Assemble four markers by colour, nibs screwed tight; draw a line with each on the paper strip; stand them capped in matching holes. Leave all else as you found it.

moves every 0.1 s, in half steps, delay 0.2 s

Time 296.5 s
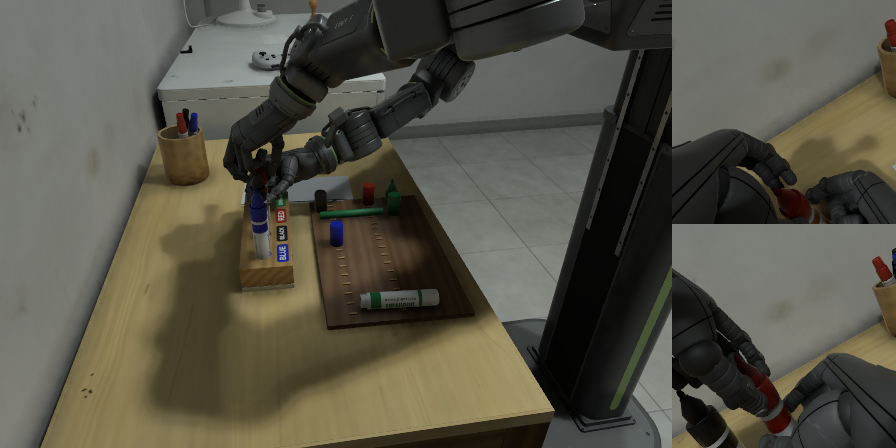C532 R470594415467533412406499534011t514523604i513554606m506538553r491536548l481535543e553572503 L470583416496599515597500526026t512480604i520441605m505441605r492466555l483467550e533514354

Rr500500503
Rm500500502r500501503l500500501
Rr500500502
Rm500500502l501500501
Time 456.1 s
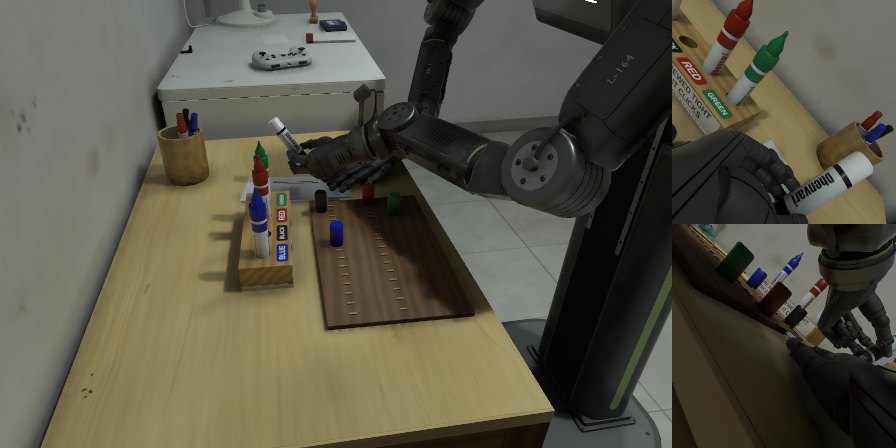C532 R512624465469591474430459442025t546587563i522621581m504628585r485622582l466603572e562550548 L481595460434522572562463569015t512477604i520449605m505449605r491465547l482465543e564569384

L503500499
L502508496
Rm500497503 L502518496498502499500
L499520497e496496500
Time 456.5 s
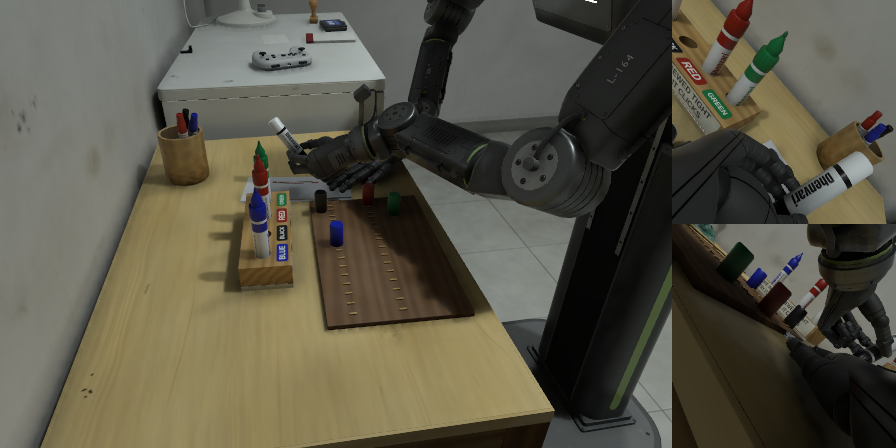C532 R512624465469591474430459442025t546587563i522621581m504628586r485622582l466603572e562550548 L481595460434522572562463569015t512477604i520449605m505449605r491465547l482465543e564569384

L496516498
Rm500498503 L494510499
L487508498
L478504500
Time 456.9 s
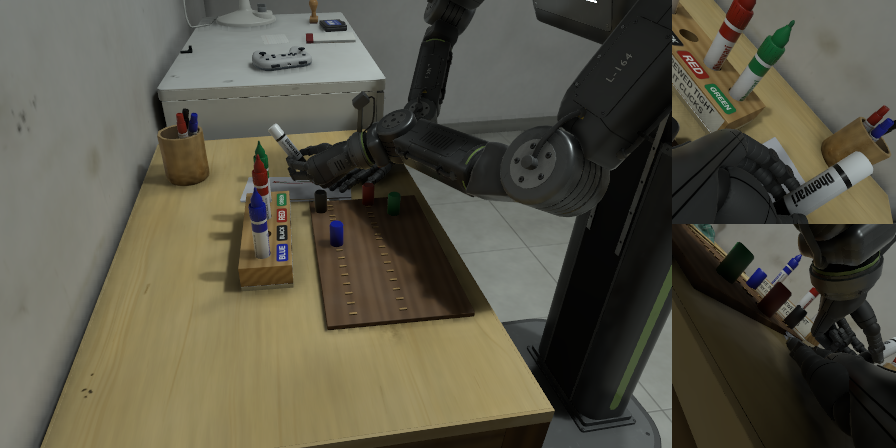C532 R512624465469591474430459442025t546587563i522621581m504628586r485622582l466603572e562550548 L480598460435523572563463569015t512477604i520449605m505449605r491465547l482465543e564569384

L465502498
L456500498
L454500497
L454500497
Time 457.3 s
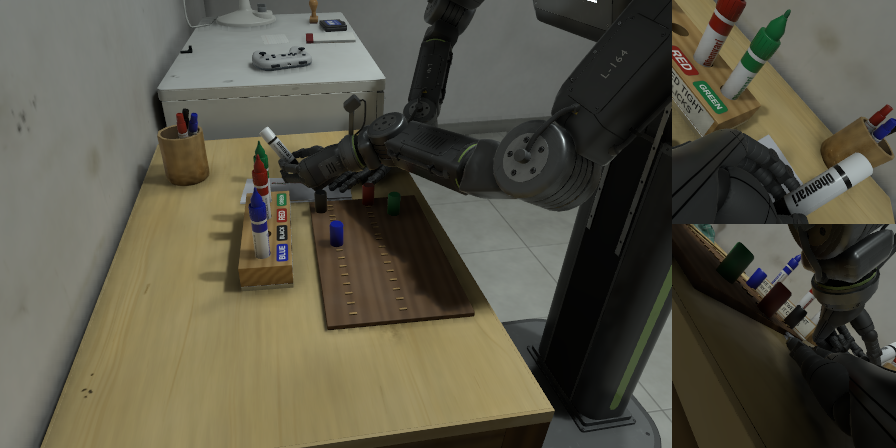C532 R512624465469591474430459442025t546587563i522621581m504629586r485622582l466603572e562550548 L476600460435523572563463569015t513477604i520449605m505449605r491465547l482465543e562568386

L454500497i498510496m500507497r500499500
L455500500e463474519
L454500499e455466517
L454500497e453462517
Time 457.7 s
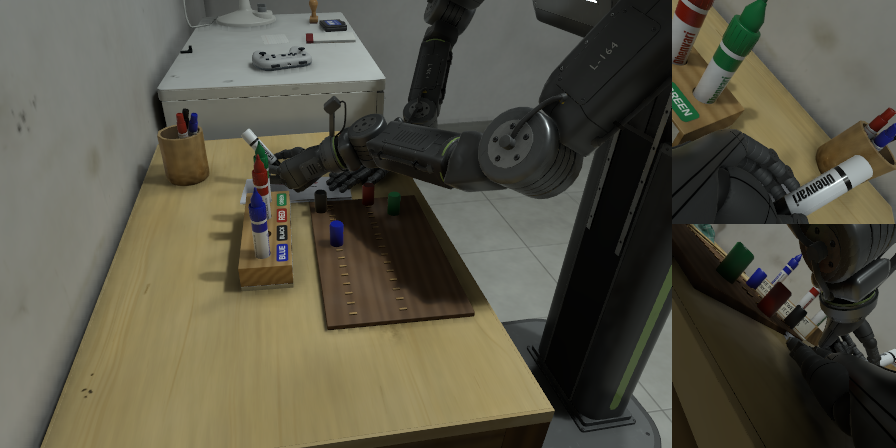C532 R512624465469591474430459442025t546587563i522621581m504629586r485622582l466603572e562550548 L467600460435523572563463569015t513477604i520449605m505449605r491465547l482465543e558565389

L456500498e459462519
L466498496e470472519
Rm499497502 L479496498e482482513
L492488498
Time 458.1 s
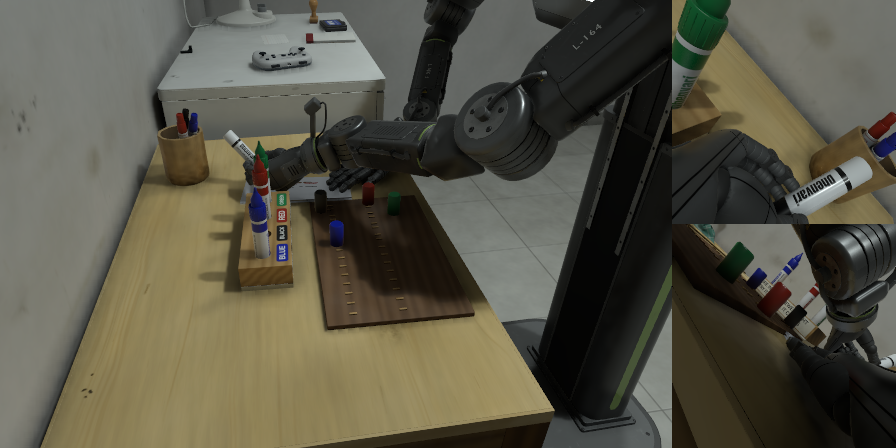C532 R512624465469591474430459442025t546587563i522621581m504629586r485622582l466603572e562550548 L460600460435523572563463569015t513477604i520449605m505449605r491464547l482465543e551559392

L499478497
L501466498
Rm500497503 L501462498e486488479
Rm500497504 L503470499e486488484
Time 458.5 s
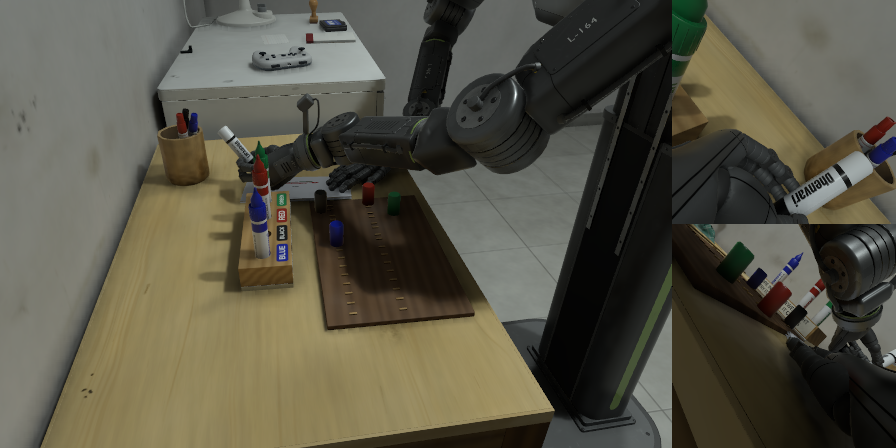C532 R512624465469591474430459442025t546587563i522621581m503628585r485622582l466603572e562550548 L457598459435523572563463569015t513477604i520449605m505449605r491464547l482465543e548557393

L503482499
Rm500498504
hold
hold
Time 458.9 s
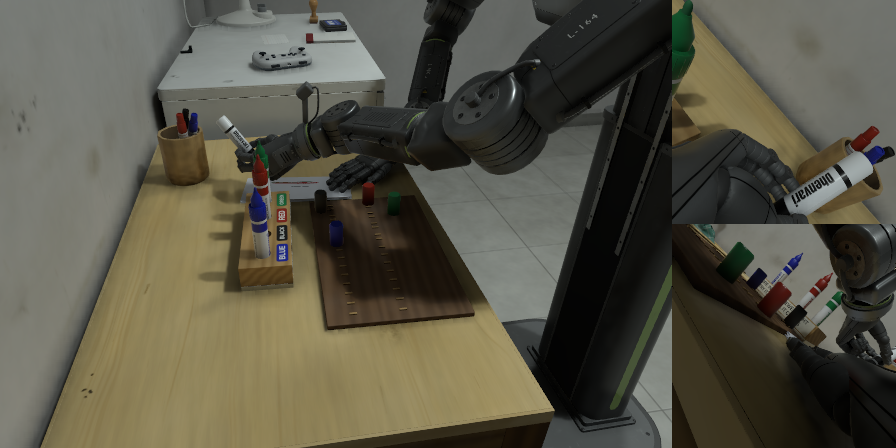C532 R512624465469591474430459442025t546587563i522621581m503629586r485622582l466603572e562550548 L457594459435523572563463569015t513477604i520449605m505449605r491464547l482465543e546556390

hold
Rm501497502
Rm501498502 L505498498
L512500499
Rm501497502 L523502498
Rm501497502 L534504499502500501500
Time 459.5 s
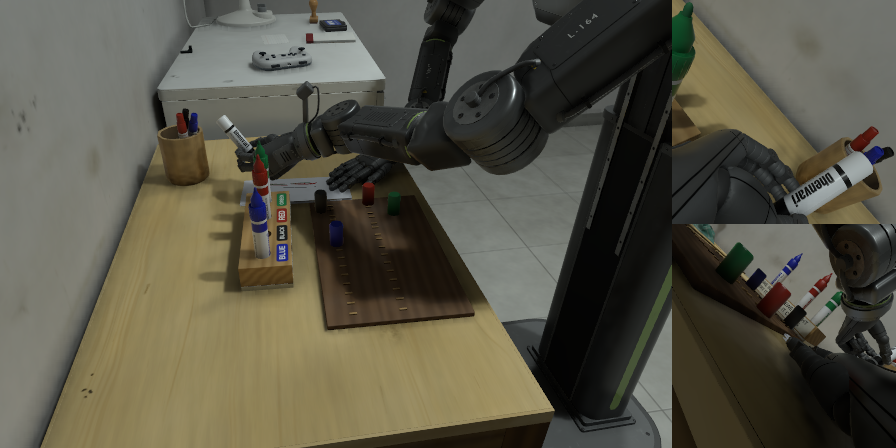C532 R512624465468591474430459442025t546587563i522621581m503628587r485622582l466603572e562550548 L458594459435523572563463569015t513477604i520449605m505449605r491464547l482465543e546556390

Rm501497501 L546508499
L556508500
Rm500499499 L564510499
Rm500499499 L567510501
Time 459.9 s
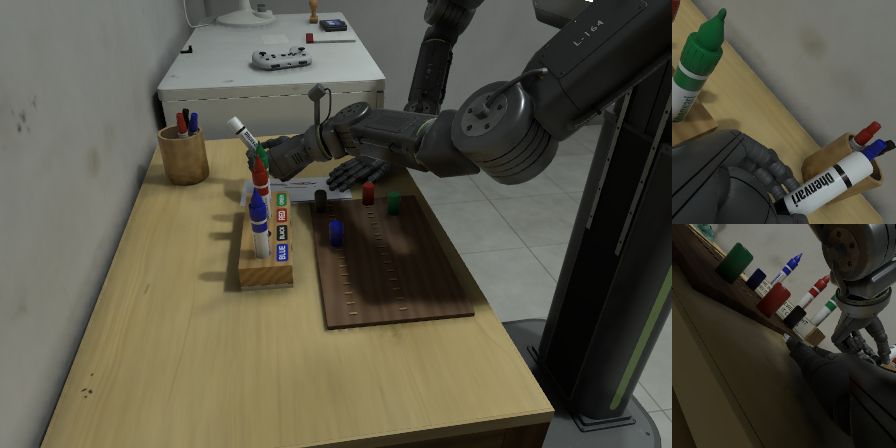C532 R512624465468591474430459442025t546587563i522621581m504628586r485622582l466603572e562550548 L463595459434523572563463569015t513477604i520449605m505449605r491464547l482465543e549558387

Rm500499500 L565512500e526518480
Rm500499501 L560510501
Rm500500501 L547508500
L536506500
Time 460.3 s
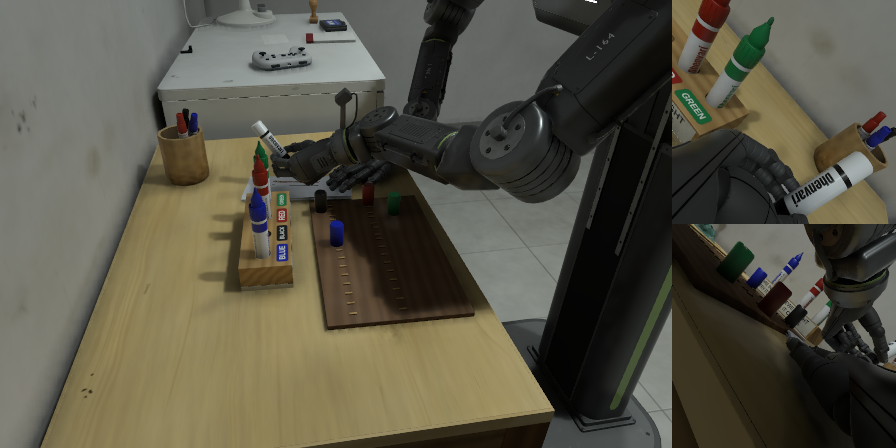C532 R512624465469591474430459442024t546587563i522621581m504628584r485622582l466603572e562550548 L474597460434523572563463569015t513477604i520449605m505449605r491464547l482465543e554562383

Rm500499502 L523506498
Ri500499500m500499503 L510506498
L501508498
Rm500498503 L494508499
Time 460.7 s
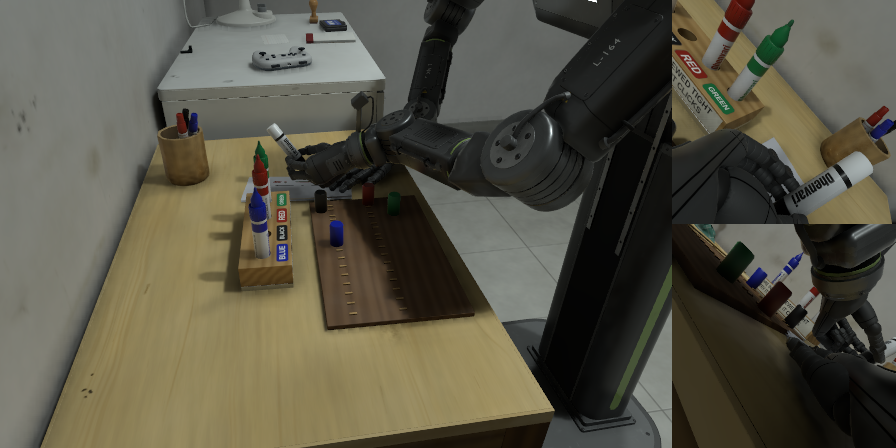C532 R512624465469591474430459442025t546587563i522621581m504628585r485622582l466603572e562550548 L480598460434523572563463569015t513477604i520449605m505449605r491464547l482465543e557564381

Ri500499501 L483506498
L470504498
Ri500500501 L461502498
Rm499498502 L455500500
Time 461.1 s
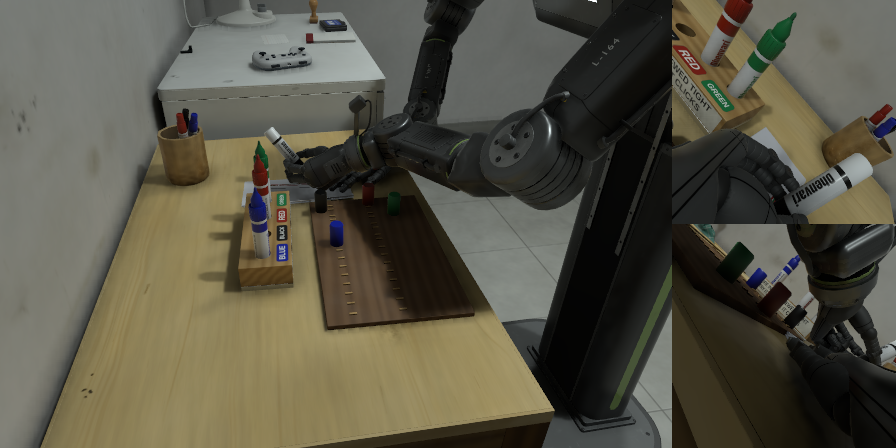C532 R512624465469591474430459442024t546587563i522620581m504629586r485622582l466603572e562550548 L478600460435523572563463568015t513477604i520449605m505449605r491464547l482465543e557564382

L454500499
L454500497
L454498497
L454498497e474480525
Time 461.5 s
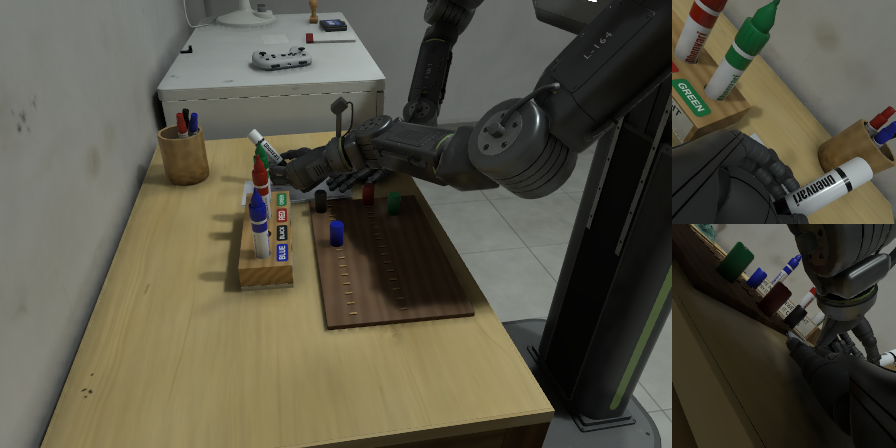C532 R512624465469591474430459442025t546587563i522621581m504629586r485622582l466603572e562550548 L470600460435523572563463568015t513477604i520449605m505449605r491464547l482465543e554562386

L454500499t501483495m500506498e475478527
L454500499e476478530
L462500499501500498500e481482528
Ri501500500 L474498498
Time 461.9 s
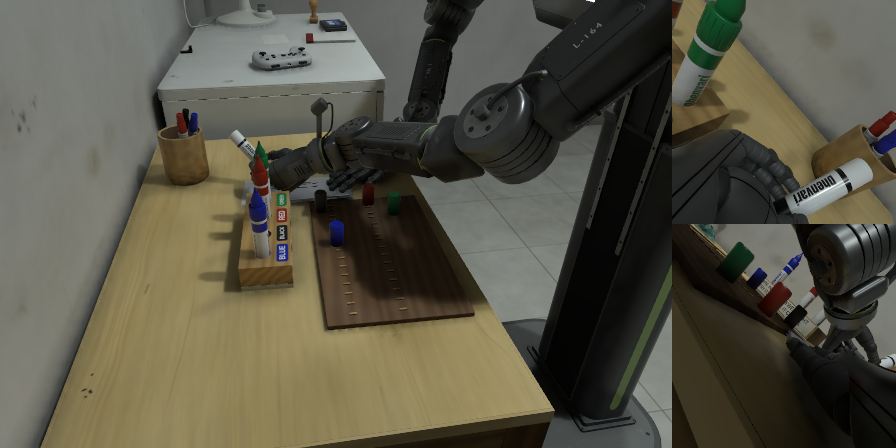C532 R512624465469591474430459442025t546587563i522621581m504629586r485622582l466603572e562550548 L462601460435522572563463568015t512477604i520449605m505449605r491464547l482465543e550559390

L487492498
L495484497
L499472497
L501462498
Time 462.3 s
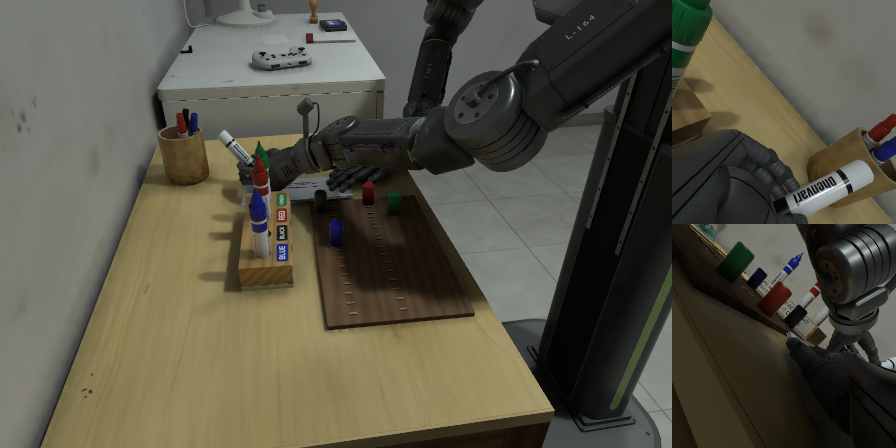C532 R512624465469591474430459442025t546587563i523621581m504629586r485622582l466603572e562550548 L457600460435523572562462568015t512477604i520449605m505449605r491464547l482465543e548556393

L502464496
Ri500499500 L503474499
L503488499
hold
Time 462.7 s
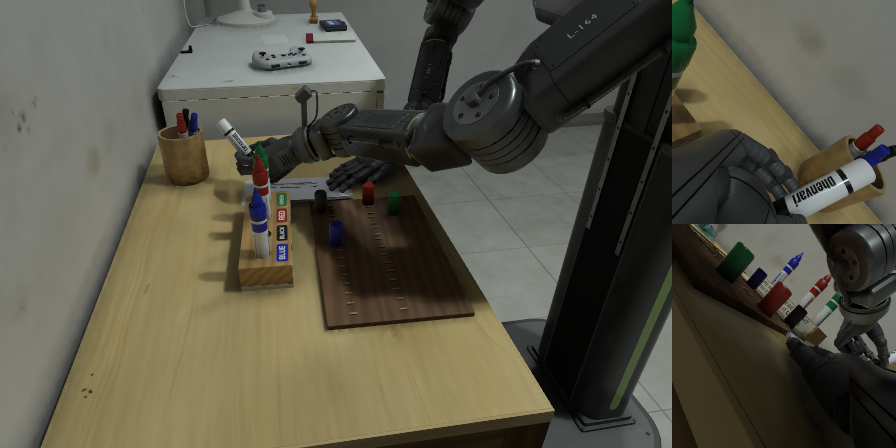C532 R512624465469591474430459442025t546587563i523621581m504629586r485622582l466603572e562550548 L457595459435523572562462568015t512477604i520449605m505448605r491464547l482465543e547556391

Ri500500501
Ri500499502
Ri500500501
hold
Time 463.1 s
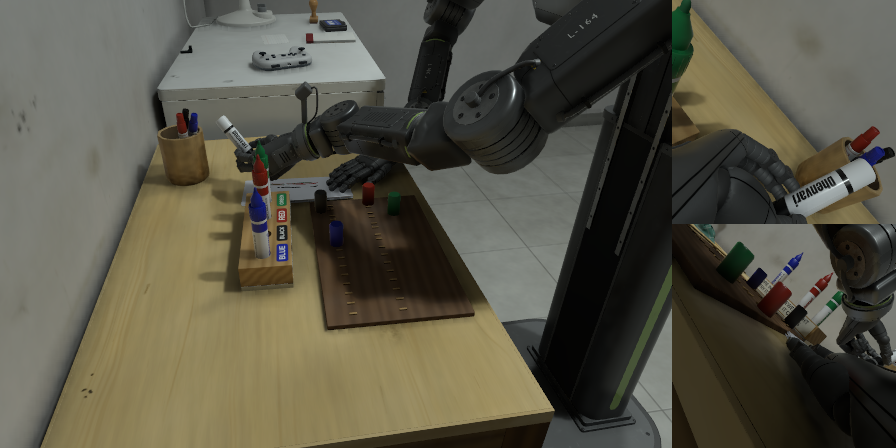C532 R512624465469591474430459442025t546587563i523621581m504629586r485622582l466603572e562550548 L457594460435523572562462568015t512477604i520449605m505448605r491464547l482465543e546556390

hold
Ri499500500
Ri499499500 L503498499499500502500t503484496i499509497m500507497
L508490497495504506500t503486496i499508497m500506497
L515480497484508514500t503487497i499507498
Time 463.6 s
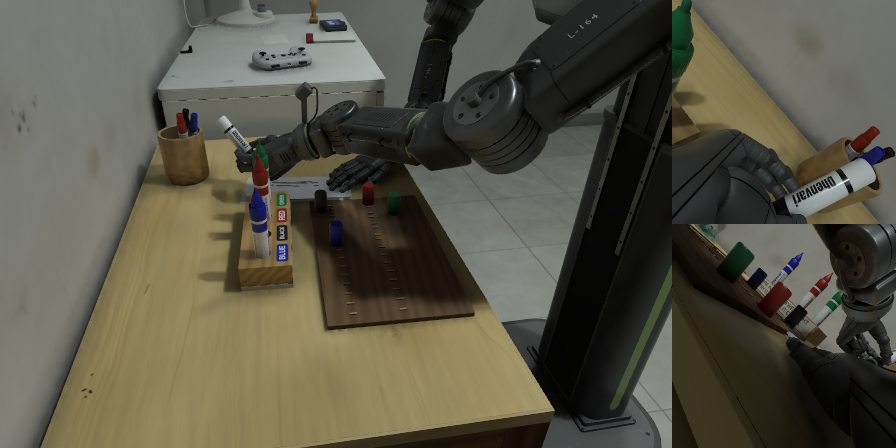C532 R512624465469591474430459442025t546587563i523621581m503629586r485622582l466603572e562550548 L457594460435523572562462568015t512477604i520449605m505448605r491464547l482465543e546556390

L528462494467518526500t502488497m499505498
L540446491450526537500i499506498e490486441
Ri501500500 L552432482435530548500t502489497m500504498e486476423
L558426471425532554500
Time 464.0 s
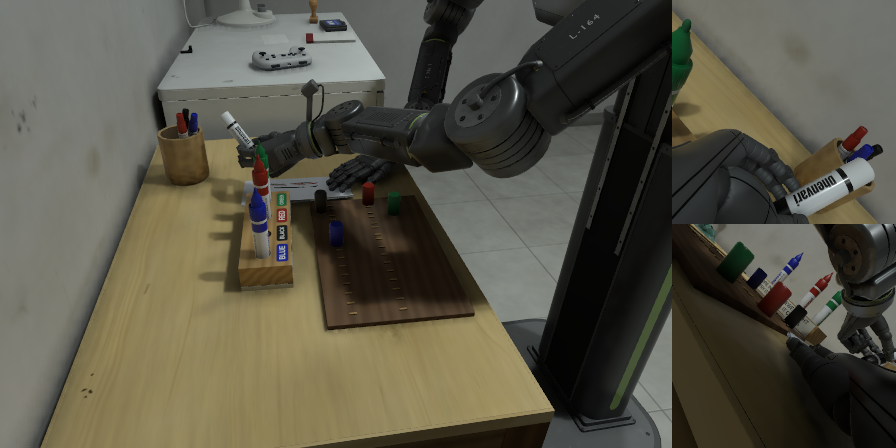C532 R512624465469591474430459442025t546587563i522620581m503629586r485622582l466603572e562550548 L459592459436525573568473568016t513477604i520449605m505449605r491464547l482465543e547556387

L559426459418530555500
L560430450414528555500
L556436439411524551500e487438406
L552442430409520550500t501490498e488430409
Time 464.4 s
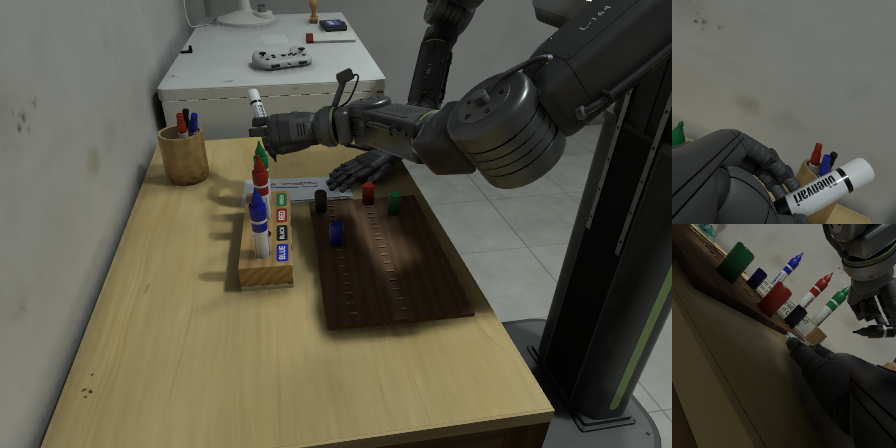C532 R512624465469591474430459442025t546587563i523620581m503629586r485622582l466603572e562550548 L468581455440538571580521556016t513477604i520449605m505449605r491464547l482465543e544551373

Rm500498503 L547450421407518549500e492424410
L544460415407516547500e499422414
L537468411404514543500e505422420
L529478409403512540500e508420428
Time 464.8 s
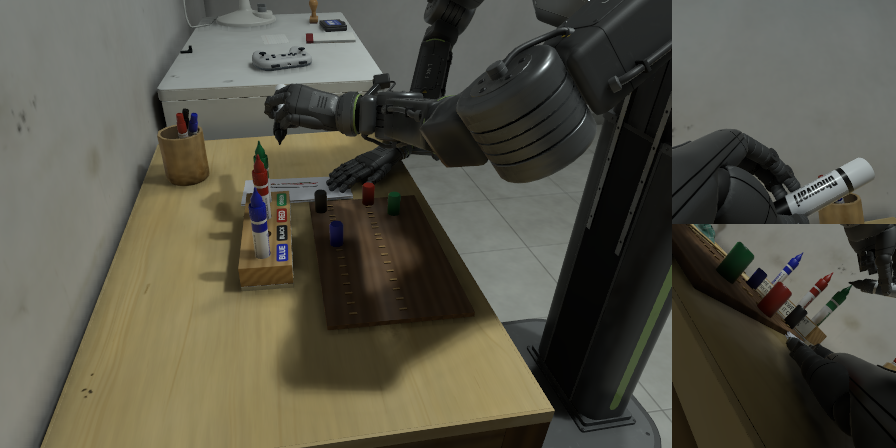C532 R512624465469591474430459442025t546587563i523620581m503629586r485622582l466603572e562550548 L477571444435553554572565523016t513478605i520449605m505449605r491464547l482465543e543540357

Rm500498502 L520490409401512539500e510424437
L512502412400512537500m499503499e510424445
Rm501498501 L501514415400514532500e511434456
L494522420400514529500e517454462
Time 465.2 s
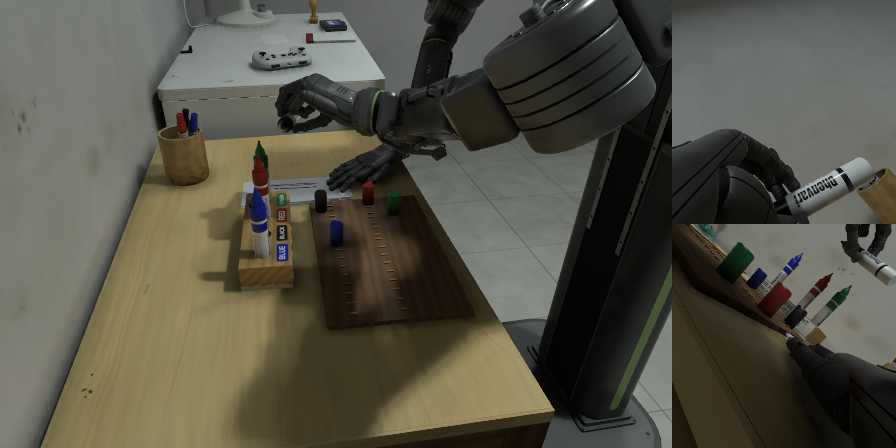C532 R512624465469591474430459442025t546587563i523620581m503629586r485622582l466603572e562550548 L482567428424559527554580475016t513478605i520449605m505449605r491464547l482465543e544527344

L485536429399516527500e521476468
L476546438398518524500e514488480
Ri499500501 L467554450404520521500e503494495
L464556461411522515500e495500504
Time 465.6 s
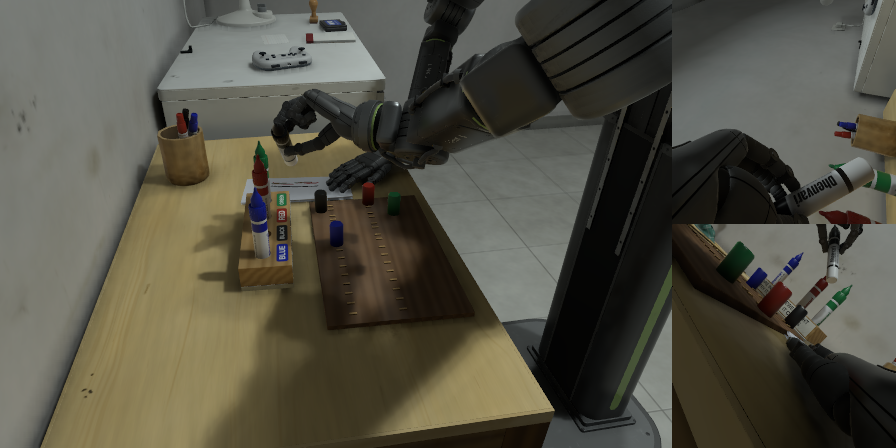C532 R512624465469591474430459442025t546587563i523620581m504629585r485622582l466603572e562550548 L481571413415552500537559428016t513478605i520449605m505449605r491464547l482465543e546518337

L468550475429520511500e493506510
L477538484447516507500
L487522491469508504500
hold
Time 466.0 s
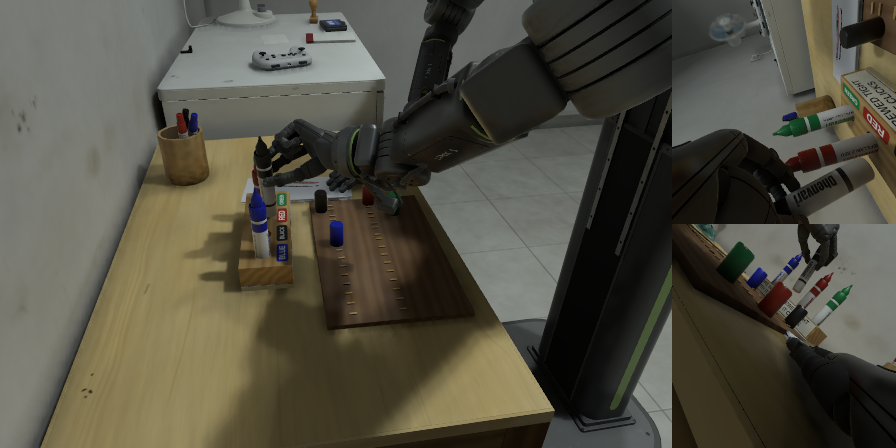C532 R512624465469591474429459442025t546587563i522621581m504629585r485622582l466603572e562550548 L475580406409539486522517404016t513478605i520449605m505449605r491464547l482465543e546518337

Ri500499500m500499502
hold
hold
hold
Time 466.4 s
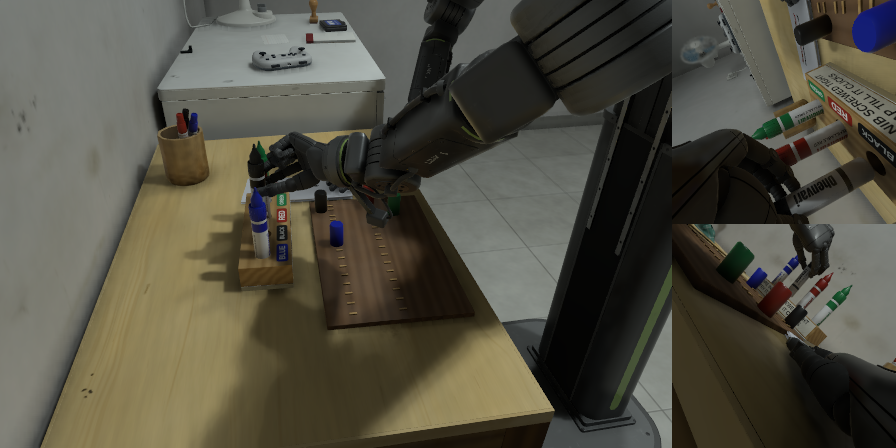C532 R512624465469591474430459442025t546587563i522621581m504629585r485622582l466603572e562550548 L473583404408535484518504402016t513478605i520449605m505449605r491464547l482465543e545518338

Ri501500501
hold
Ri500500501m499498502 L502500501498500499500
L502504501
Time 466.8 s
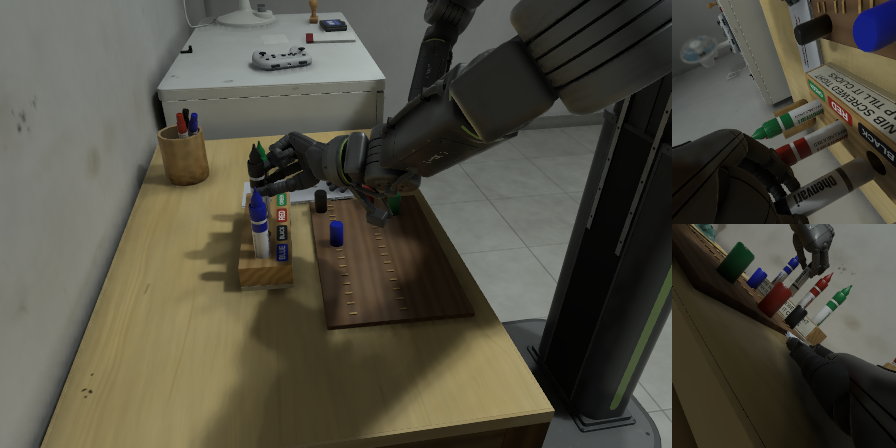C532 R512624465469591474430459442025t546587563i522620581m504629586r485622582l466603572e562550548 L473582404408535484518504402016t513478605i520449605m505449605r491464547l482465543e545518339

L501506503496500498500
L501506503495500497500
L501508503
Ri500499500 L502510501
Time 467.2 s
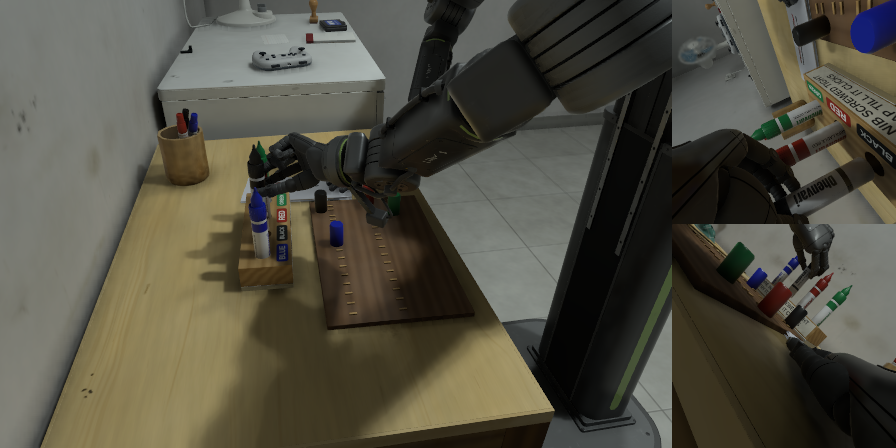C532 R512624465469591474430459442025t546587563i522621581m504629586r485622582l466603572e562550548 L473583405408535484518503402016t513478605i520449605m505449605r491464547l482465543e545518339

Ri500500499 L503512499
Ri500500499 L503512499
L502512501
Ri500500501 L502514501
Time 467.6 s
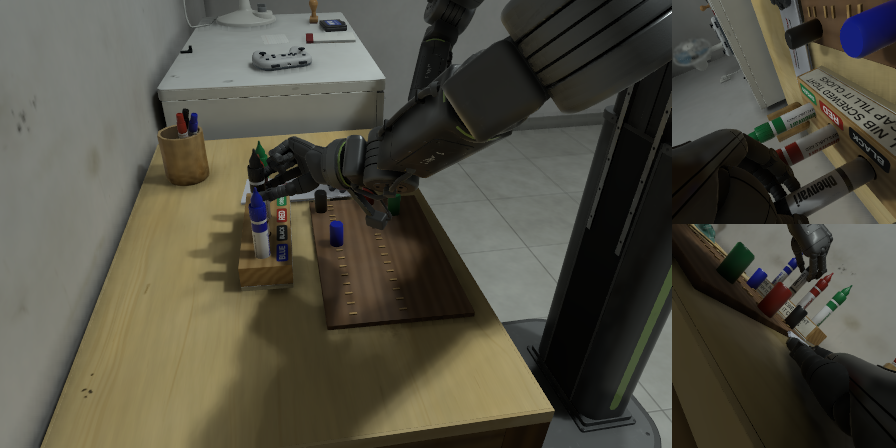C532 R512624465469591474430459442025t546587563i522621581m504629586r485622582l466603572e562550548 L473585405408536483518501402016t513478605i520449605m505449605r491464547l482465543e544518340

L502514501
L503514499e504516502
Ri500500499 L503512499e511522497
Ri500499500 L503512499e510524498
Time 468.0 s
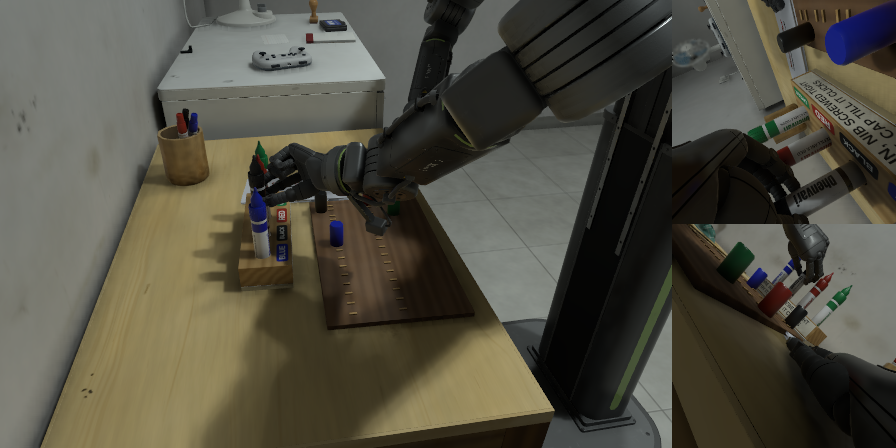C532 R512624465469591474430459442025t546587563i522621581m504629585r485622582l466603572e562550548 L473587405408536483518501402016t513478605i520449605m505449605r491464547l482465543e544520341

L502514501e510520498
L502514501
L502514501
L502512501
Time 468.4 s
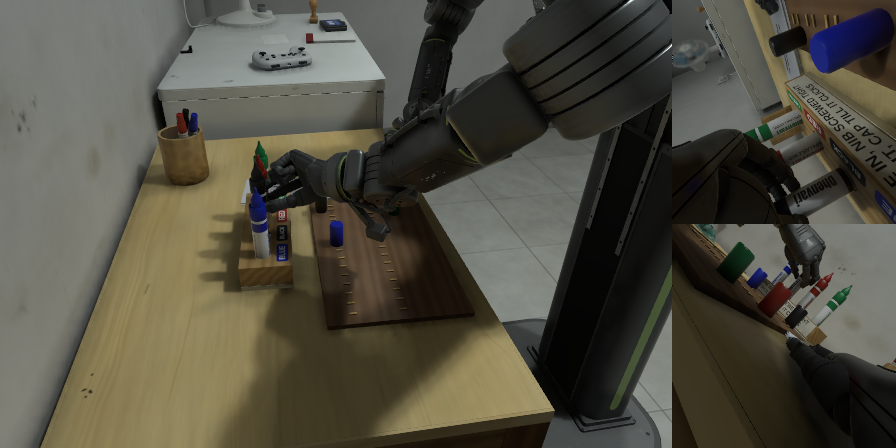C532 R512624465469591474430459442025t546587563i522621581m504629586r485622582l466603572e562550548 L473589405408536483518501402016t513478605i520449605m505449605r491464547l482465543e545524340

L503508499
L503504499
hold
hold
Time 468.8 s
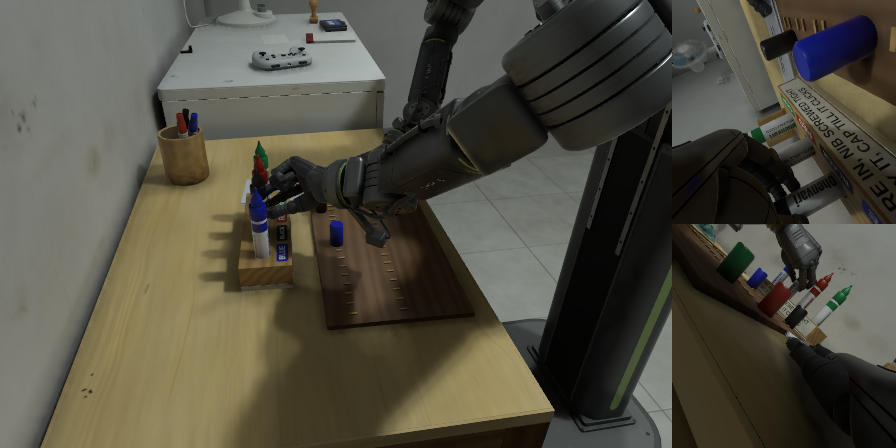C532 R512624465469591474430459442025t546587563i522620581m504629586r485622582l466603572e562550548 L473592405408536483518501402016t513478605i520449605m505448605r491464547l482465543e546526341

hold
Lt501493499i499503499m500502500
Lt500499500i500501500m500501500
Lt500501500i500499500m500499500
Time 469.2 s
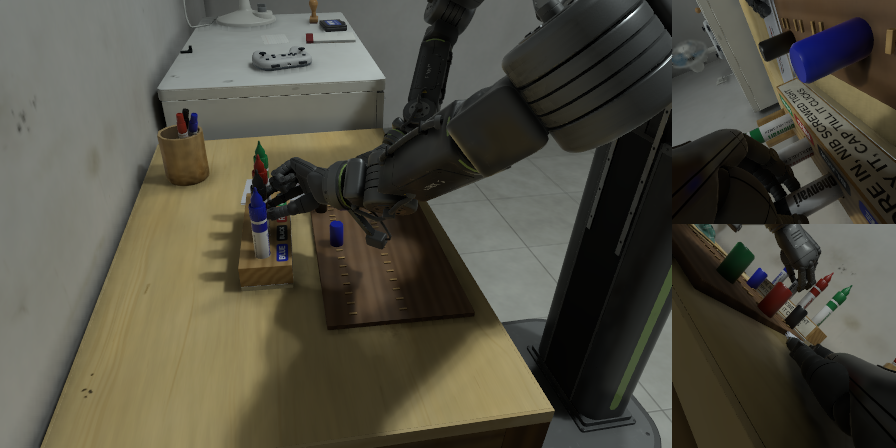C532 R512624465469591474430459442025t546587563i522620581m504629586r485622582l466603572e562550548 L473592405408536483518501402016t513478605i520449605m505448605r491464547l482465543e546526341

Rm500499502 Lt500501500i500499500m500498500
Lt500502500i500498500m500497500
Lt500502500i500497500m500497500
Lt500505500i500492500m500493500r500500501l500501502
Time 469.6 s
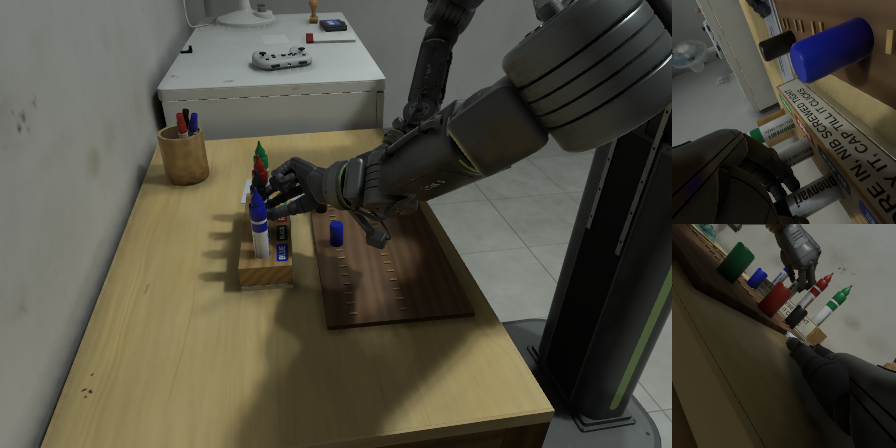C532 R512624465469591474430459442025t546587563i522620581m504629585r485622582l466603572e562550548 L473592405408536483518501402019t512479605i520448605m505447605r491464547l482465543e546526341

Rm500498502 Lt500503500r500503503l500501503
Lr500502505l501502503
Rm500498501 Lr500501503l501501504
Lr500500502l500500503
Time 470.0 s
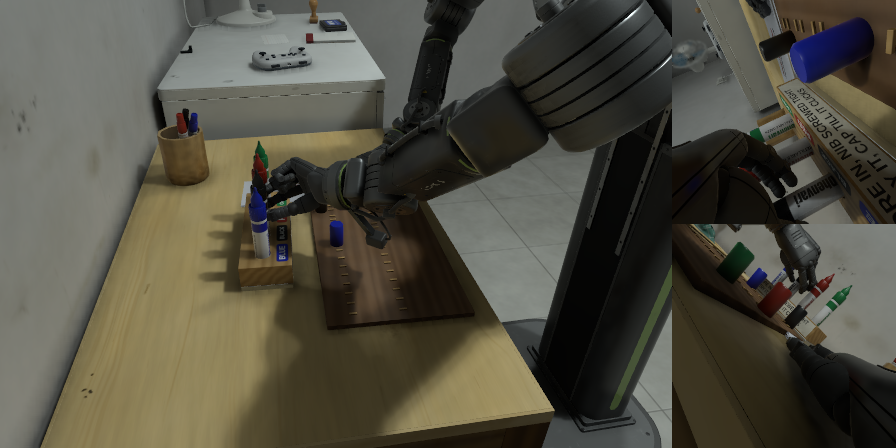C532 R512624465469591474430459442025t546587563i522620581m504629586r485622582l466603572e562550548 L473592405408536483518501402029t512483605i520441605m505441606r491465549l481466544e546526341

Lt500499500m501499500r500500502l500500503
L504498500
L516494499500502500500r500500502
Ri500500501m500499502 L531490491500504504500r500500502
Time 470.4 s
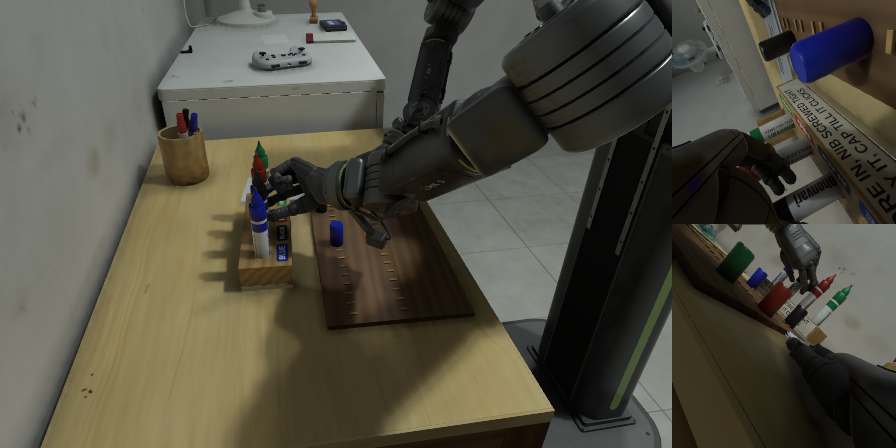C532 R512624465469591474430459442025t546587563i523620581m504629585r485622582l466603572e562550548 L473592405408536483518501402031t512483605i520439605m505439606r491466552l482467548e546526341

L549486471500508509500l500500501
L552488450497512514500
L536496433498514517500
L510504431498514517500
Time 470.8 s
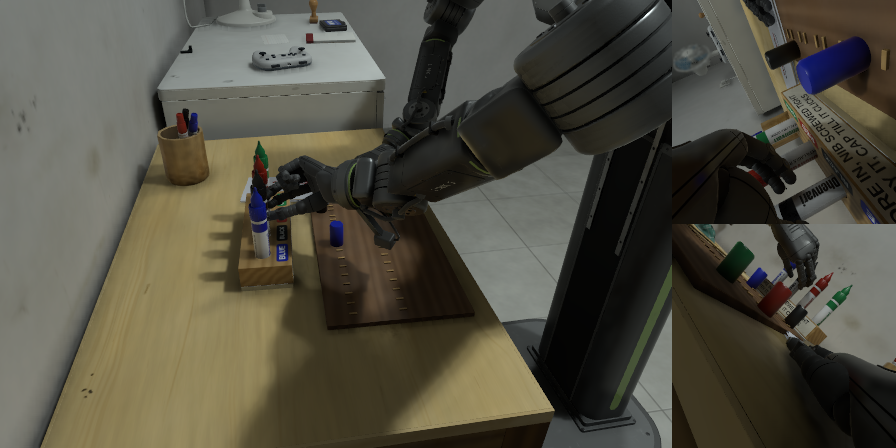C532 R512624465469591474430459442025t546587563i523621581m504629585r485622582l466603572e562550548 L476591404408535484517501401031t512482605i520439605m506439606r492467555l482467549e548525338

L480508447498510513500l501500500
L463510467e492500507
L463506485498502504500e481500515
L471504494
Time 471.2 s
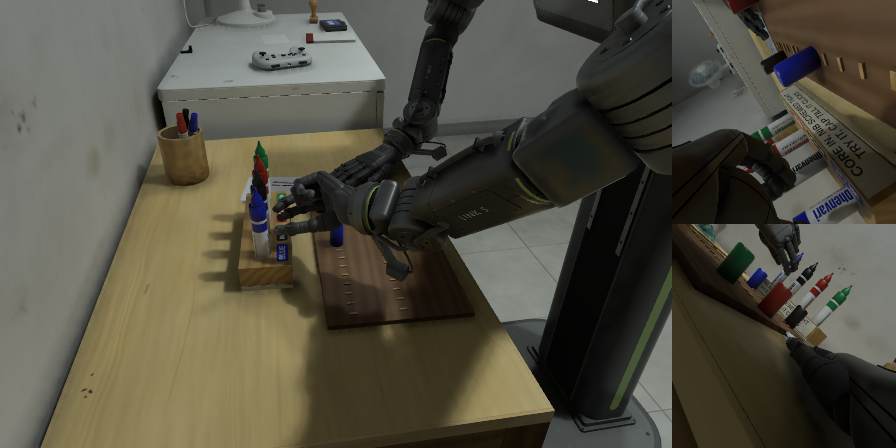C532 R512624465469591474430459442025t546587563i523621581m503629586r485622582l466603572e562550548 L481591394404526491509501400031t512482605i520439605m506439606r492467555l482467550e556525331

hold
L494500499500500500500
hold
Ri500499500
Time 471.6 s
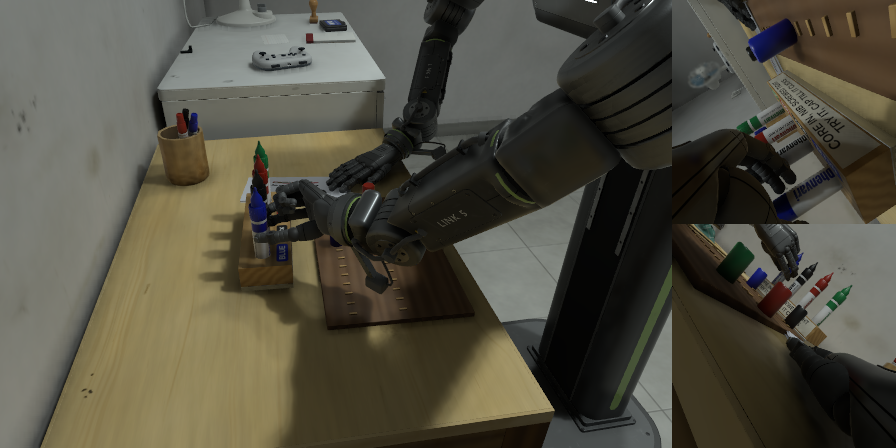C532 R512624465469591474430459442025t546587563i523621581m504629586r485622582l466603572e562550548 L474592391403524493508500400031t512482605i520439605m506439606r492466555l482467550e553526333

Rm501498502
hold
hold
L502500501t500496500i500502500m500502500
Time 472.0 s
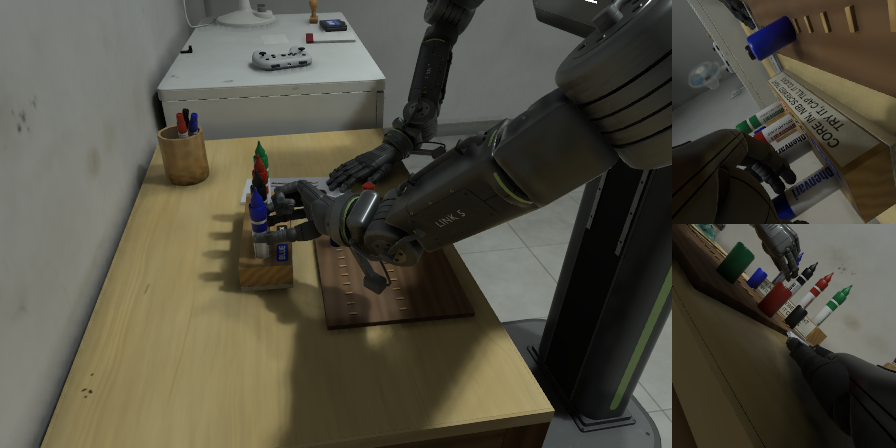C532 R512624465469591474430459442025t546587563i523620581m504629586r485622582l466603572e562550548 L474592391403524493507500400031t512482605i520439605m506439606r492466555l482467550e553526334

Rm500498502 Lt500493500i500505500m500506500
L502502501
Ri499500501 Lt500494500i500505500m500506500
Lt500494500i500505500m500506500
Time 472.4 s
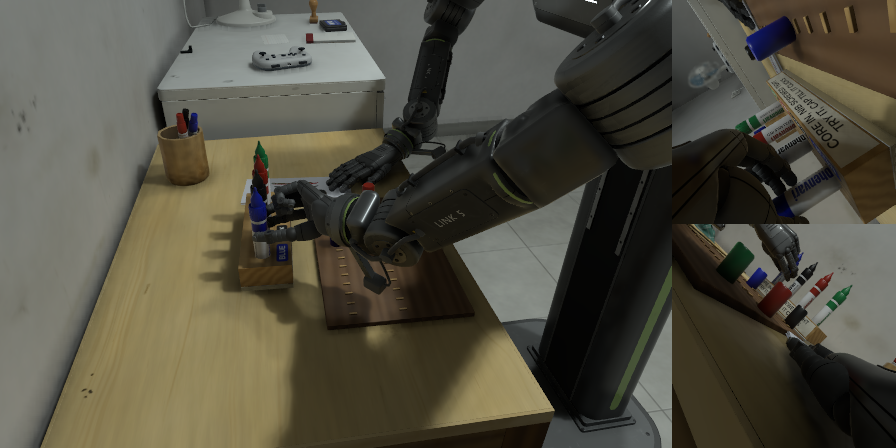C532 R512624465469591474430459442024t546587563i523620581m504629586r485622582l466603572e562550548 L474592391403524493507500400025t512479605i520441605m506441606r492466555l482467550e553526334

L502500501t500499499i500505500m500506499
Lt501493498i499502499m499503498
L502498501t502485495i499504498m499504497r500499498l500500498
L500490500t503478493i498506498m499507497r500500497
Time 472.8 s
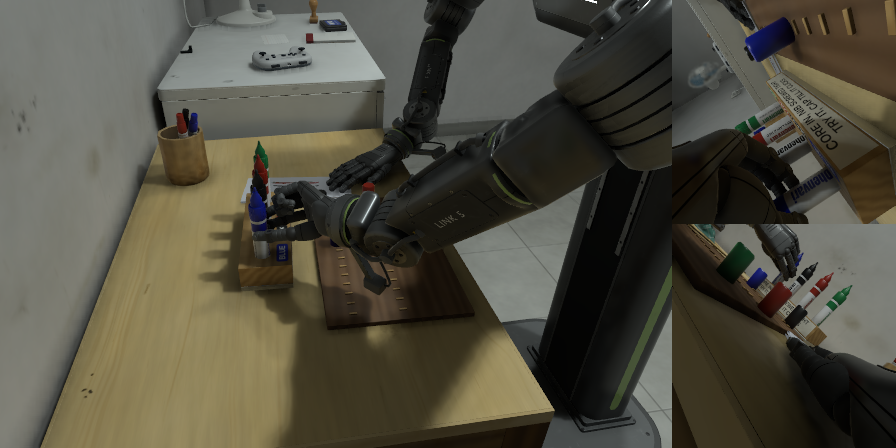C532 R512624465469591474430459442025t546587563i522621581m504629586r485622582l466603572e562550548 L474592392403524493507500400017t512477605i521446606m506447606r492466555l482467550e553526334

Ri501500500 L502478501t502480493i499508498m500508497
L502462501503500499500m500509496r500500498l501500498
L505448503507498495500t502483494m500510496r500500498
Rm500499502 L510438507522496484500i498509497r500500498l501500498
